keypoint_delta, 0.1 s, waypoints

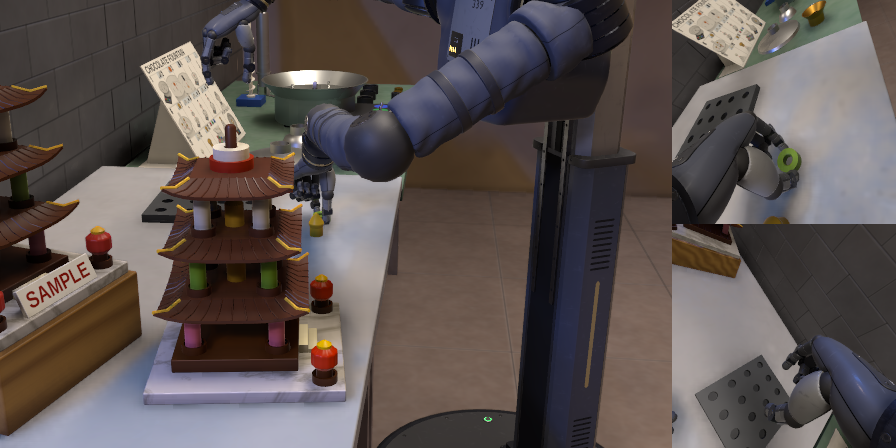R -196 280 1584, 0 100 0, -92 0 -39, 35, tips 16 12 125, 15 81 126, 6 43 74, -10 40 66, -21 39 59. L -27 526 1532, 9 99 4, 41 0 -91, 16, tips 15 -25 124, 15 -68 126, 7 -45 64, -10 -43 57, -22 -41 52. Base. Camera 540, 0 34 94, 100 0 0

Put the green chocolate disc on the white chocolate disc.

R499501501504499502496499499t500500500i500500500m500500500r500500500l500500500 L500498500494500513506500487t500493499i501507499m500500500r500500500l500500500 B501500500
